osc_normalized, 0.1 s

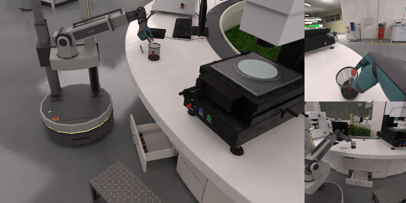R 319 567 922, 53 46 -71, 71 -69 8, 8, tips 15 30 122, 15 68 123, 6 36 87, -9 32 78, -18 33 70. Camera 1891 138 1632, -77 22 -60, 25 97 4

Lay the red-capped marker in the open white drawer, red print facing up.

[0.000, 0.000, 0.000, 0.000, 0.000, 0.000, 0.92, 0.000, 0.011, 0.006, 0.000, -0.007, 0.000, 0.000, 0.000, 0.000, 0.000, 0.000, 0.000, 0.000, 0.000, 0.000]
